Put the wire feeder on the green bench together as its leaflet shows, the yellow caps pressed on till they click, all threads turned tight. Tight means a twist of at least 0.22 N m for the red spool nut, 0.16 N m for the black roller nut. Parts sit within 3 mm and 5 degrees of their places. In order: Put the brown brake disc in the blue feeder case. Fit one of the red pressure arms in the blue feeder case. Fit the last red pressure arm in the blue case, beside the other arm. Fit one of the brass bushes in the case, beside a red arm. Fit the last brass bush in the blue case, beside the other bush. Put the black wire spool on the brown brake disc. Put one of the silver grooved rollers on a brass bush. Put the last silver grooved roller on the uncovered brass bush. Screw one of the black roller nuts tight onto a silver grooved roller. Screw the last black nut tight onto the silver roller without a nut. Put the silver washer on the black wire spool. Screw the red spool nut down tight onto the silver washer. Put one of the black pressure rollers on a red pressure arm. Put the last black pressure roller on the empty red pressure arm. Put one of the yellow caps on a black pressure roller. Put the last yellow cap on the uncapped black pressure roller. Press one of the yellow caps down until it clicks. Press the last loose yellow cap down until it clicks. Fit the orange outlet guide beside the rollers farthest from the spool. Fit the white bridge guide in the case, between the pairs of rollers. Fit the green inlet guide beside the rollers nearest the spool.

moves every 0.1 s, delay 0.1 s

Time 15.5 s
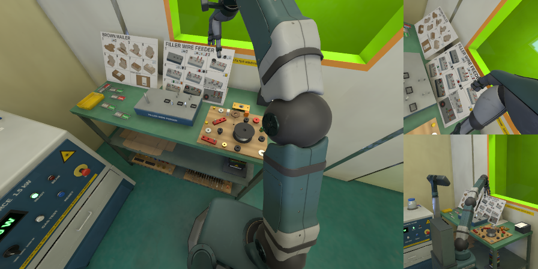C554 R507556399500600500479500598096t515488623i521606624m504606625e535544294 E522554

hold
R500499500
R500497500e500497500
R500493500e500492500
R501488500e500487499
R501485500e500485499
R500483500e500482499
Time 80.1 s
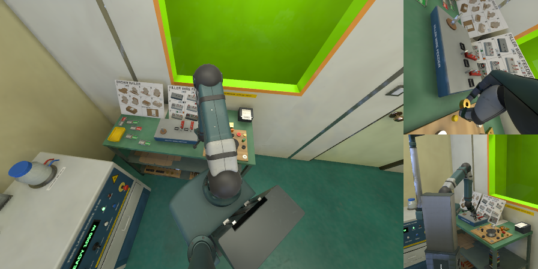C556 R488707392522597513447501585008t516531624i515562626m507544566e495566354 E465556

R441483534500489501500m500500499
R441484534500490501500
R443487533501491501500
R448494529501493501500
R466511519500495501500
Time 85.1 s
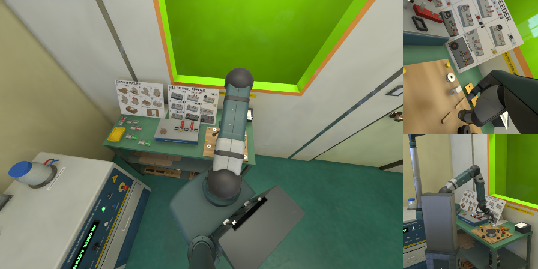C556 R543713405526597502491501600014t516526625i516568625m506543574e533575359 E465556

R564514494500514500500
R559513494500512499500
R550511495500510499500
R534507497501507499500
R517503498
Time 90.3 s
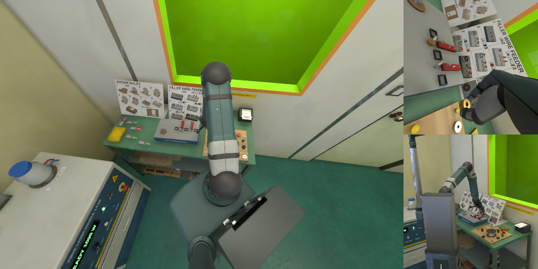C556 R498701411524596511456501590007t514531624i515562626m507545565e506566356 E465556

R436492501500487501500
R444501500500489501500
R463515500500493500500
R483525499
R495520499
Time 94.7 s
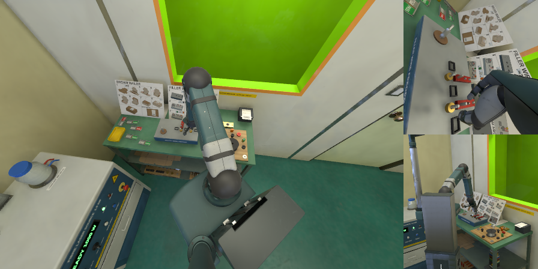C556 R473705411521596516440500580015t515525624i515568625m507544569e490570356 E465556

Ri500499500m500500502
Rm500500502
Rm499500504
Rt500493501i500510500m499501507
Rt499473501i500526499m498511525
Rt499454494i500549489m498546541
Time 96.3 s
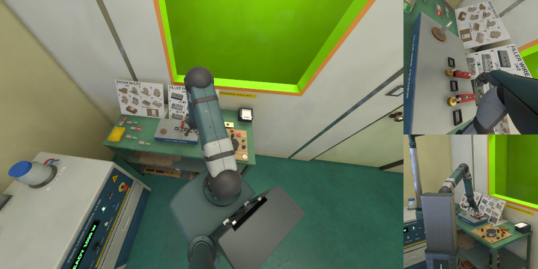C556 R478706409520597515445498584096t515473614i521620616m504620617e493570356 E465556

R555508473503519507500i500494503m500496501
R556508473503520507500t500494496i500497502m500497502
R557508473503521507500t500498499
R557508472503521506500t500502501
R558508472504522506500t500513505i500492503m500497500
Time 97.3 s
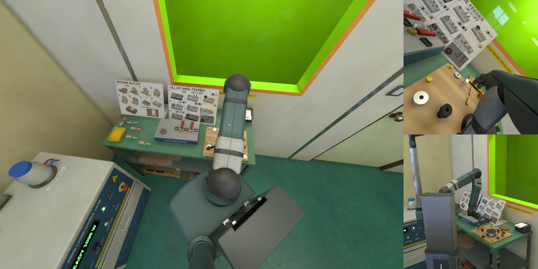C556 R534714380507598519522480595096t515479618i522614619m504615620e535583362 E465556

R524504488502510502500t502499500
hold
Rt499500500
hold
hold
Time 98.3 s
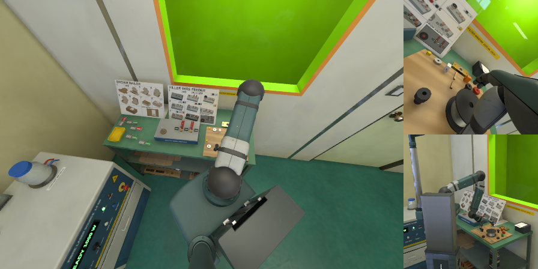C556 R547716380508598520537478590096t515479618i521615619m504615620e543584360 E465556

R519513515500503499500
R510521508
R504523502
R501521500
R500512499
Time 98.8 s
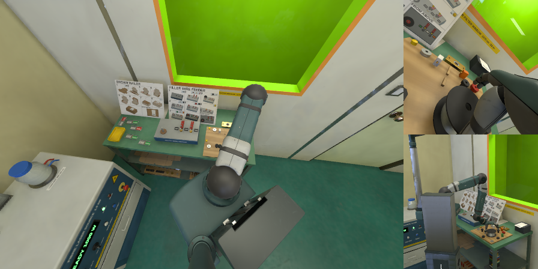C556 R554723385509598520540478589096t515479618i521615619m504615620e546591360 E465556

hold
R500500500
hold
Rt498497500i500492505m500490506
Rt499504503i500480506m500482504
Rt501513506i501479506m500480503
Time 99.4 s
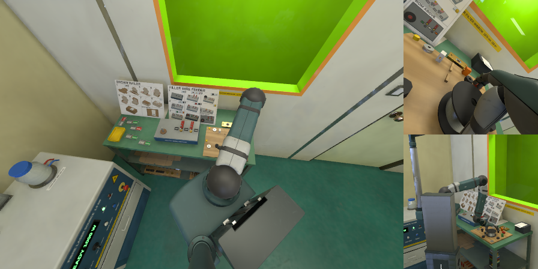C556 R554727385509598520540478589096t514477618i521611621m504610623e547595361 E465556

Rt503516505i501478504m499481502
Rt503522506i500479501m500485502
Rt505535506i500478500m500486502
Rt504537505i500478500m500484501
Ri500478500m500483500
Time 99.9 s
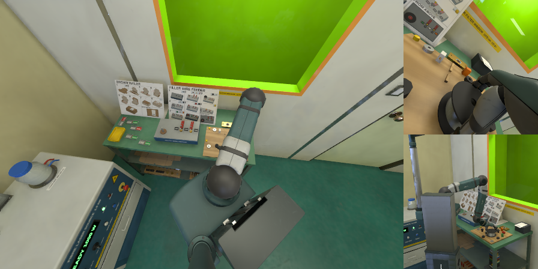C556 R553726385509597520540478589088t516489623i522592625m504591626e547595362 E465556

Rt502533504i500478500m500482499
hold
Rt500532504
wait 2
R501498501
R501495501
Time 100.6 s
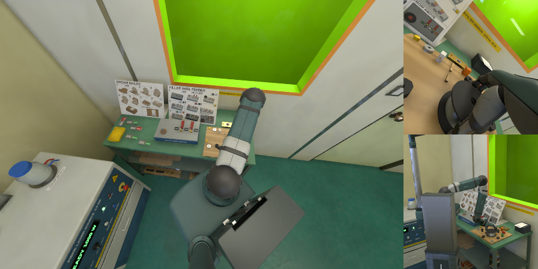C556 R553726385509597520540478589087t518490623i523593625m503591627e547595361 E465556

R501490501
R500485500
R499488499
R499492499
hold
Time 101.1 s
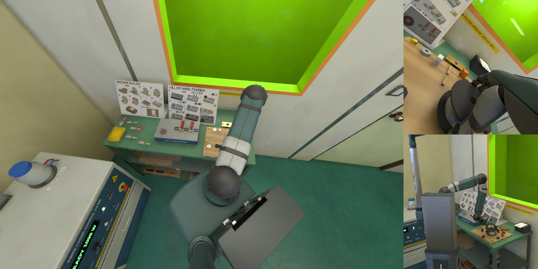C556 R554722385509597520540478589086t518491624i525594625m502589627e546590360 E465556

hold
R495485501500499500500
R486473502500497500500
R469473506500492500500
R452482509500487500500
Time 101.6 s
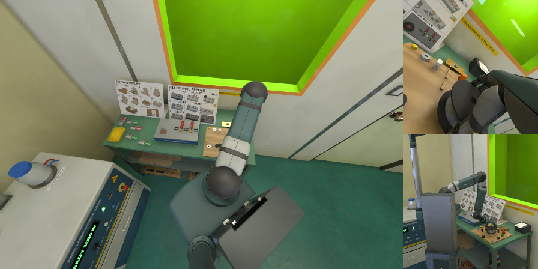C556 R551717385509597520539478590086t518491624i525594625m502589627e544585359 E465556

R443487511500484500500
R441487512500484500500
R441487511500484501500
R440487511500484501500
R440487511500484501500
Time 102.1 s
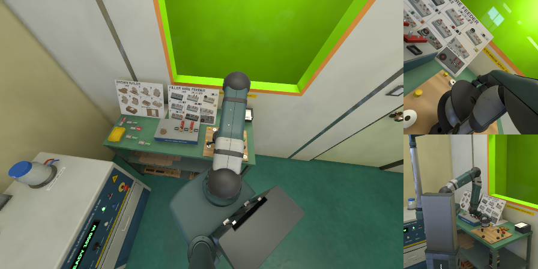C556 R522709391503598522512478597086t517491624i525594625m502589627e520576362 E465556

R439487511500484501500
R439486511500485501500
R439486511500485501500
R439486512500485501500
R440487511500486501500
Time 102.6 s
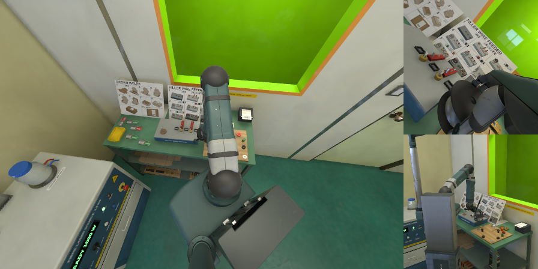C556 R493703397497598521486478597086t517491624i525594625m502589627e500569357 E465556

R439486511501487501500
R440486510500487501500
R440486510500488500500
R440486511500488501500
R440487511500489501500
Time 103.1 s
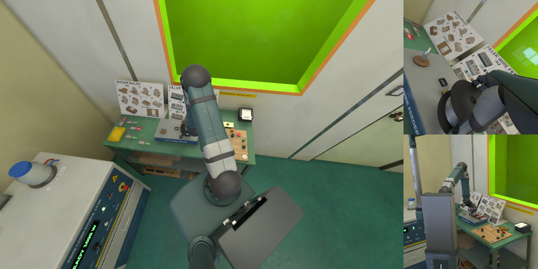C556 R466698403493598521466478592085t518491624i525594625m502589627e488566352 E465556

R440486511500490501500
R440486510500490501500
R441486509500491501500
R441486510501491501500
R444488510501492500500
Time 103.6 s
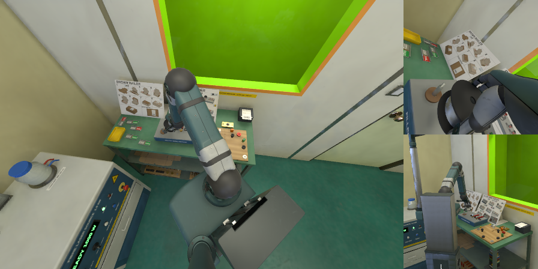C556 R433692409489598519449478584085t517491624i525594625m502589627e475567346 E465556

R459501507500494500500
R476514503
R491514500500499501500
R497505500
R500498499
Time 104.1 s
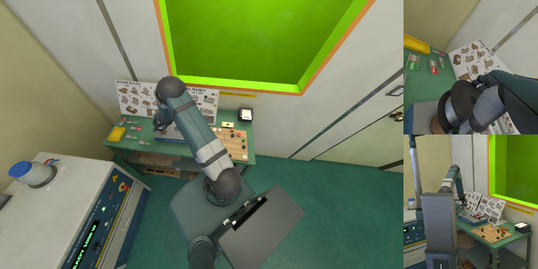C556 R418695412487598518443478580085t518491624i525594625m502589627e469573346 E465556

hold
hold
R501503499500501501500
R501507499499502502500
R501511499
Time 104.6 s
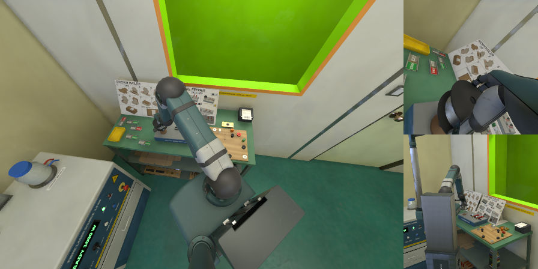C556 R418696412486597518444477580085t518491624i525594625m502589627e469574347 E465556

R500512499
R501514499
R500512500
R501508500
hold
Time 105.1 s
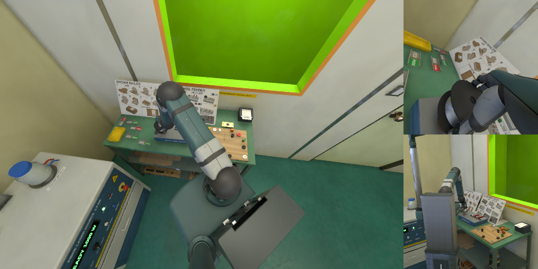C556 R418703412486597517445478581085t518491624i525594625m502589627e467579349 E465556

hold
hold
hold
R500508499
R500518499
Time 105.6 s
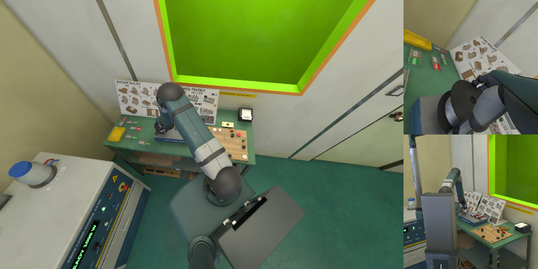C556 R418704412486597518445477581085t518491624i525594625m502589627e467580349 E465556

R500522499
R500518499
R501509499
hold
hold
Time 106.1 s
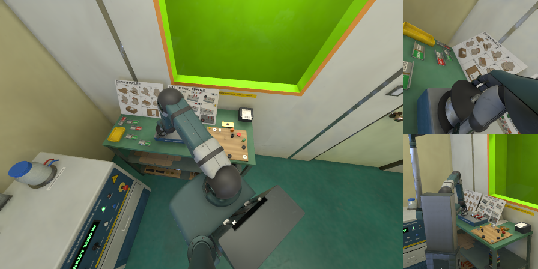C556 R418713412486597517445478581085t518491624i525595625m502589627e466588352 E465556

hold
R500500500t500515503i498488501m501492500
Rt499500500i500500501m500499500
Rt500498499i500502500m500502500
Rt500496498i500503500m500504500
Rt500493496i499512498m501516499
Rt500482490i497520493m502522495
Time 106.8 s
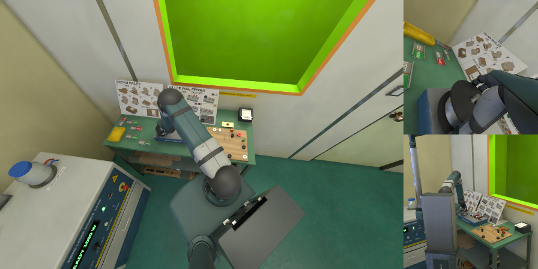C556 R418713412486597517445478581096t518485621i526602625m501596627e465588352 E465556

Rt497486492i496515494m502521493
Rt498495497i497505497m502510495
R500493500t498505502i499501498
R500480499t500507504i500501498
R501469499t500505503i500502498
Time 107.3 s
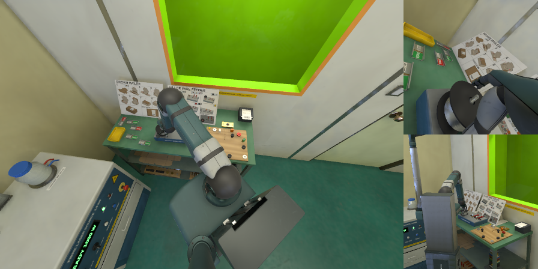C556 R418711412486597517445477581096t515476617i522611622m504615621e466587352 E465556

R500465500t502502501i500503497
R500473501t501501500i500503497
R500486500t499500500
R500497500
Rt499500500
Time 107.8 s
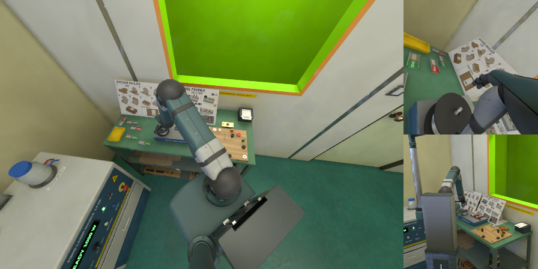C556 R418699412486597518445477581096t516480618i522612620m504615621e468576348 E465556

hold
Ri499500500m500498500
Rt500502502i498498502m500481501
Rt500504503i496495503m500449489
Rt500508504i495493504m501437468
Ri496494503m502452455
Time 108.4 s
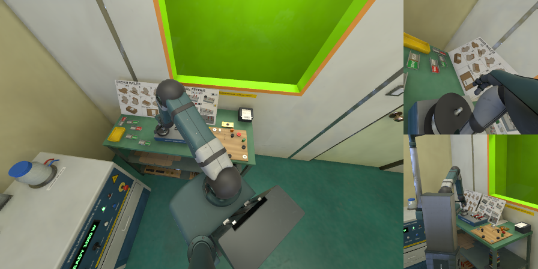C556 R418699412486597517445478581089t515483621i518609622m504565611e468576348 E465556

Rm502478469
Rm501495486
Rm501498493
hold
Rm500500496
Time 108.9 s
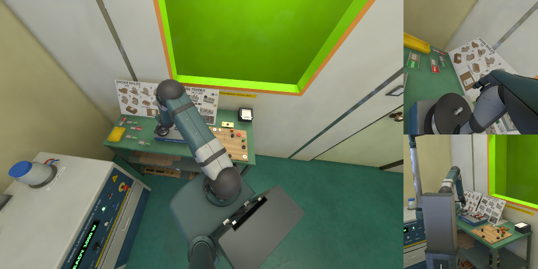C556 R418699412486597517445478581071t515488623i516606624m506543575e468576348 E465556

Rm500500499
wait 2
R510496496500500499500t500517502i500489502
R521494491499501498500
R533499485499502497500t500515501i500486501
R540507482499502497500t500511500i500489500
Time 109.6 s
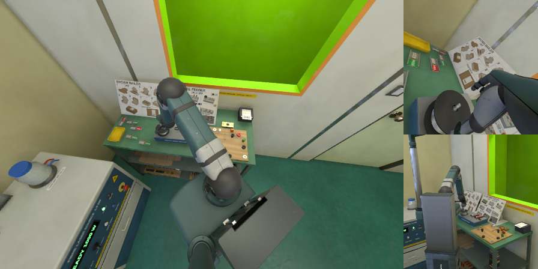C556 R424697410487598517446479581052t515502625i516595626m506543574e471572348 E465556

R543512481499503496500t500512500i500490500
R544512481498503496500t500513500i500489500
R544511481498504496500t500505500i500489500
R545511481498504496500t500502500i500491500
R545512481498504496500t500501500
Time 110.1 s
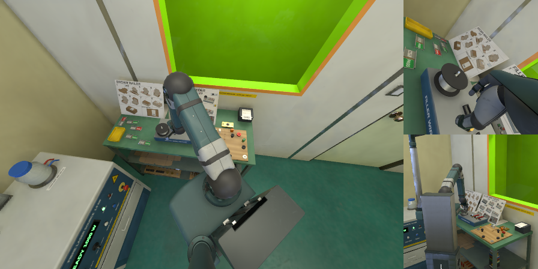C556 R446703399494599515449484585029t515516625i516578626m506543574e478570350 E465556

R545512481498504496500t500502500
R545512481497505496500t500501499i500497499
R545512481497506496500t500506499i500492499m500500498
R546512481497506496500t500502500i499500500m499500500
R546512481498506496500m500500501
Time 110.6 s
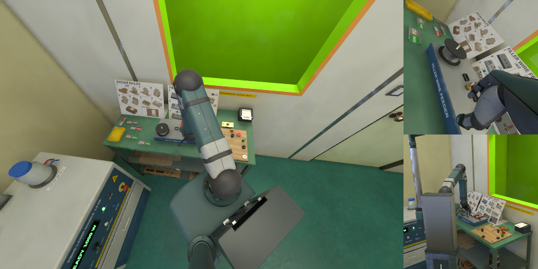C556 R466708390501599512455490589024t515519624i516572625m506543574e484571354 E465556

R546511481498507497500m500500501
R545511481497508497500
R546512481497509497500
R545512482497509497500
R542510483497509497500
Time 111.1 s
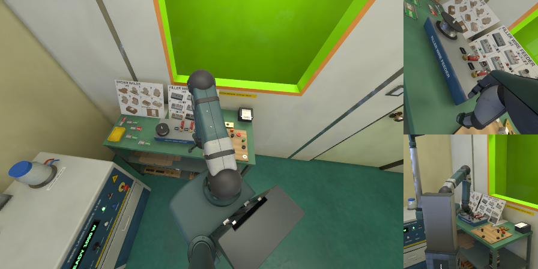C556 R491715378508599506468497595024t515520625i515574626m506543574e499576361 E465556

R536508486498508497500
R523505491
R510503497499502499500
hold
hold
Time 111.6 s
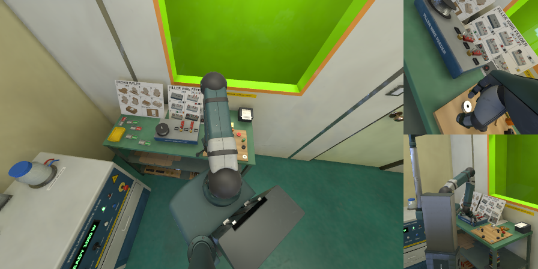C556 R503718373511599503477500597024t515520625i515574626m506543574e505579363 E465556

hold
hold
hold
R500499501
hold
hold
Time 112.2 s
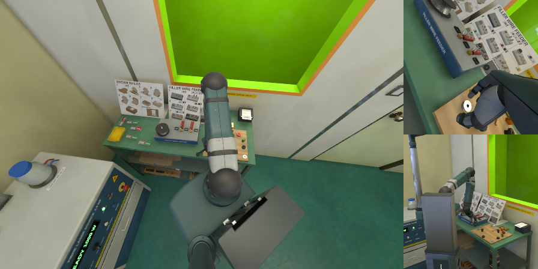C556 R503718373511599502477500597024t515520625i515574626m506543574e506578363 E465556

hold
R506506509500502500500
R512513519500504500500
R514518523500505500500
R513520521500504500500
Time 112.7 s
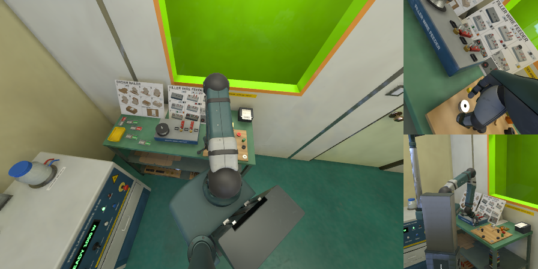C556 R506721378511599502480500598024t515520625i515574626m506543574e508581364 E465556

R508520513
R503519505
R501512500
R501505499
hold
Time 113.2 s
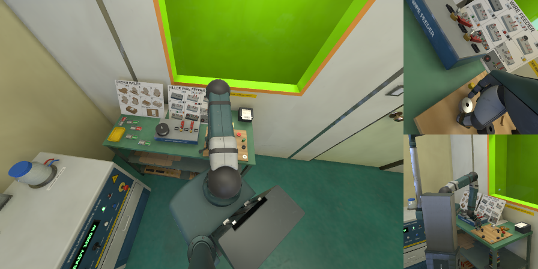C556 R509730383512599502483500599024t515520625i515574626m506543574e511589367 E465556

hold
Rt500506500i500494500
hold
Rt500506500
Rt500505500i501492500
Rt500505500
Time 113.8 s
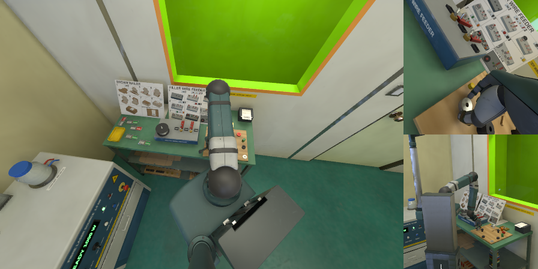C556 R509729383512599502483500599017t515525625i515571626m506543574e511589367 E465556

Rt500500499i501492499
Rt500498500i501490499
Rt500503499i500493498
Rt500509499i500491498m500500498
Rt501511498i501492498m500500497
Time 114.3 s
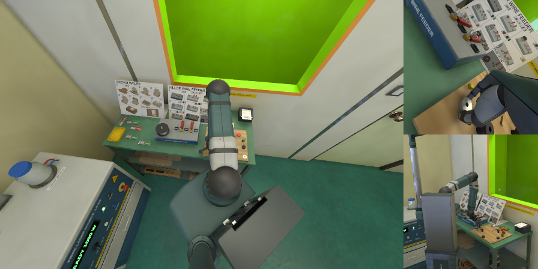C556 R509729383511599502483500599015t515525625i515567626m506543574e511589367 E465556

R500494499m500500497
R500482500t500507498m500500497
R492471505500498500500i501491498m500500497
R477468512500494500500m500500497
R462471520500490500500
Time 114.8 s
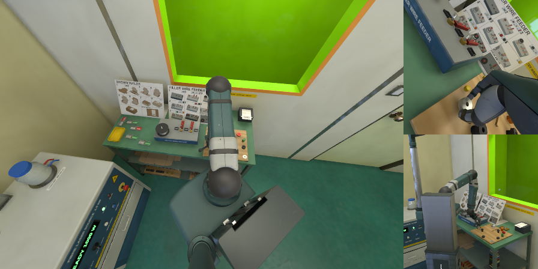C556 R506721384511599502481500598013t515527624i515567626m506544569e508579364 E465556

R451476526500488500500i501492498m500500497
R446480529500487500500
R443480529500487500500
R443480529500488500500m500501498
R442480529500490501500
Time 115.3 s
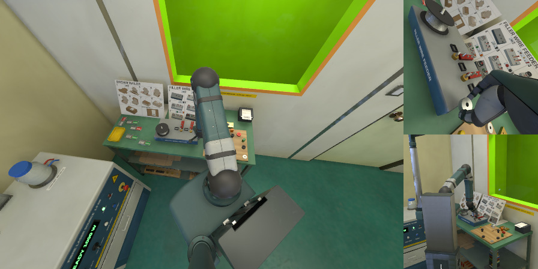C556 R482710398511599505460500592013t515527624i515566626m507544566e493570356 E465556

R443480529500491501500
R443480529500491501500
R453490523500492500500
R468508514
R484516507500498501500
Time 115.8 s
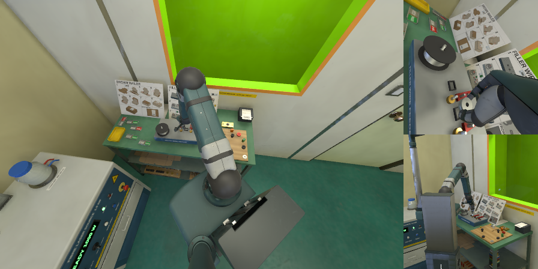C556 R456702412510599506447501585013t515527624i515566626m507545565e483571353 E465556

R494511502
hold
hold
hold
hold
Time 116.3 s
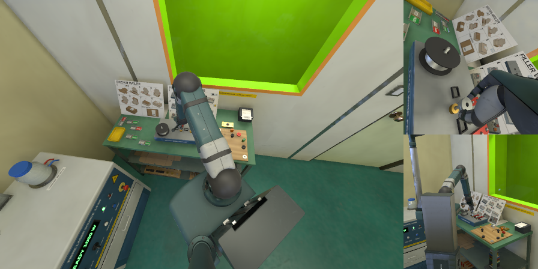C556 R453706413510599506446500584013t515527624i515566626m507545565e482573354 E465556

R500505501
R500512501
R500519501t502508498i501493498
R500521500501500500500
R500514500
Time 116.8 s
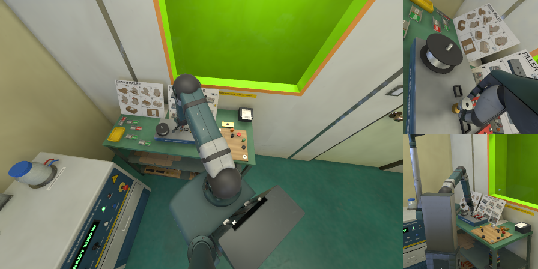C556 R453711413510599506446500584013t515527624i515566626m507545565e481577356 E465556

hold
R500500500500500500500
hold
Rt500506499i501494499
Rt500502500i500498500
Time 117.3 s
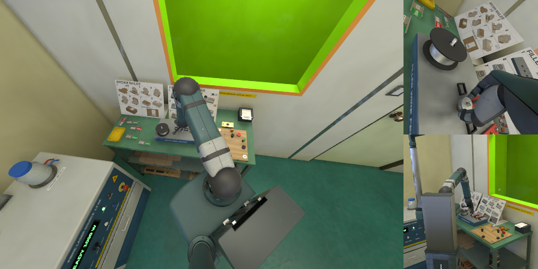C556 R453714413510599506446500584013t516527624i515567626m507545565e481580357 E465556

Rt500499500i500501500
Rt500497500i500503500
Rt500495500i500505500
Rt499494500i500506500m500499504
Rt499496500i500504500m500500506
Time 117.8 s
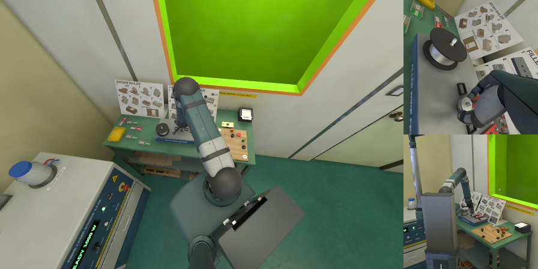C556 R453714413510599506446500584019t516523624i515571626m507545565e480580357 E465556

Rm500500506
Rm500500505
Ri500499500m500499504
R500497500m500500502
R500485500m500500502
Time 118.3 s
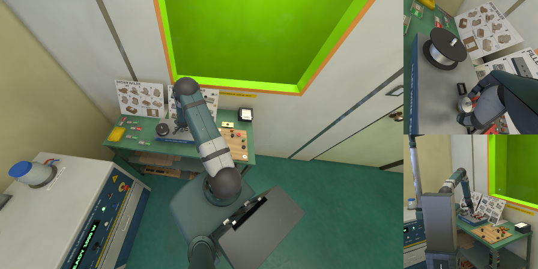C556 R453714413510599506446500584023t515520624i515573626m507543573e481580357 E465556

R502472500
R514468500501501499500
R529474499501503498500
R545491499501505498500
R556507500501507497500
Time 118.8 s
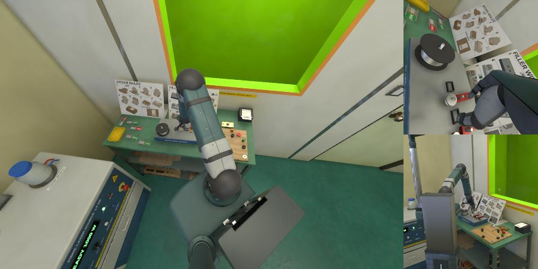C556 R464702413512599508449499586023t515520624i515573626m507543574e487569354 E465556

R561515500501508497500
R562516500502508497500
R562516500502508496500
R563517500501508496500
R563517500501509496500
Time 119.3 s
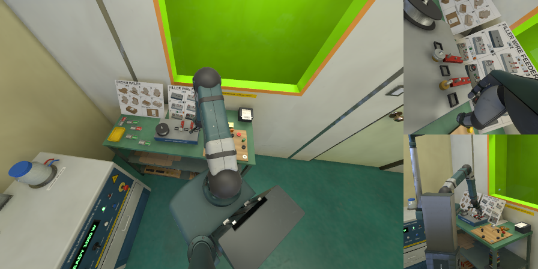C556 R494710413518598508462500592023t515520624i515573626m507543574e502573360 E465556

R561517500501509496500
R549518500501507497500
R535519500501505498500
R519512500
hold
